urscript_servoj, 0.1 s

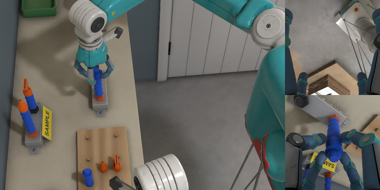R joints 50 77 -44 98 -93 92 140, 452 -437 994, 1 0 -100, 34 94 1, 29, tips 0 -21 122, 23 0 123, 0 22 123, -20 0 123. L joints 97 37 -69 98 -78 95 -9, 415 61 1108, 0 0 -100, 0 -100 0, 126, tips 0 73 123, 73 0 123, 0 -73 123, -73 0 123. Torso joints 486. Base. Camera 517 348 1965, -14 -57 -81, -97 25 0
servoj([0.8782, 1.3458, -0.7714, 1.7056, -1.6245, 1.6095, 2.4420]) # right
rq_move(196) # right
set_thumb([0.000, -0.021, 0.122]) # right
set_index([0.023, 0.000, 0.123]) # right
set_middle([0.000, 0.022, 0.123]) # right
set_ring([-0.020, 0.000, 0.123]) # right
servoj([1.6916, 0.6492, -1.2025, 1.7043, -1.3582, 1.6596, -0.1493]) # left
rq_move(0) # left
set_thumb([0.000, 0.073, 0.123]) # left
set_index([0.073, 0.000, 0.123]) # left
set_middle([0.000, -0.073, 0.123]) # left
set_ring([-0.073, 0.000, 0.123]) # left
set_torso([0.486])
set_base([0.000, 0.000, 0.0000])

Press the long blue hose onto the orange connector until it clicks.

servoj([0.9669, 1.3376, -0.7537, 1.7024, -1.5833, 1.7016, 2.4649]) # right
rq_move(175) # right
set_thumb([0.000, -0.027, 0.123]) # right
set_index([0.029, 0.000, 0.123]) # right
set_middle([0.000, 0.026, 0.123]) # right
set_ring([-0.025, 0.000, 0.123]) # right
servoj([1.6912, 0.6490, -1.2028, 1.7032, -1.3586, 1.6594, -0.1506]) # left
